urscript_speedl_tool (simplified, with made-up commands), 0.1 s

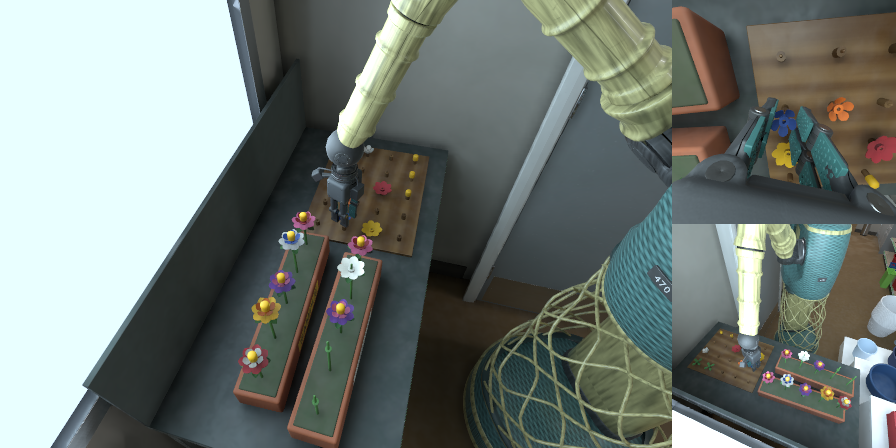R 8 833 713, -1 100 0, 58 1 81, 27. Base. Camera 912, -1 78 63, 100 2 0

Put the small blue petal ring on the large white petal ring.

speedl(in_tool([-0.054, -0.083, -0.211, -0.02, -0.02, -0.18]), a=5)
rq_move(198)
set_base([0.000, 0.000, 0.00])
